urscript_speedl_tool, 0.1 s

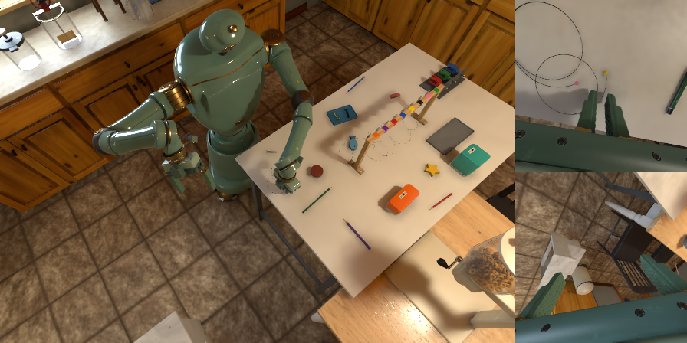R -251 843 395, 27 87 -40, 94 -33 -8, 110. L 51 1125 509, 0 100 -1, 61 0 -79, 13. Base. Camera 1153, -5 88 47, 100 6 0

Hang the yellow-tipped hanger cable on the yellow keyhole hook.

speedl(in_tool([0.000, 0.000, 0.000, 0.00, 0.00, 0.00]), a=5) # right
rq_move(0) # right
speedl(in_tool([0.021, 0.013, 0.033, 0.00, -0.04, -0.04]), a=5) # left
rq_move(225) # left
set_base([0.000, 0.000, 0.00])
